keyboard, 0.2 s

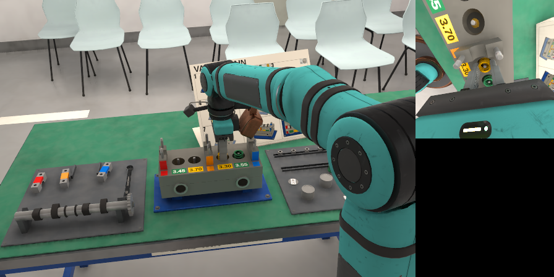R 12 601 881, 0 100 0, -10 0 99, 25. Camera 1500, -3 53 85, 100 5 0

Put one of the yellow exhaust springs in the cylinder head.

> a1 z13
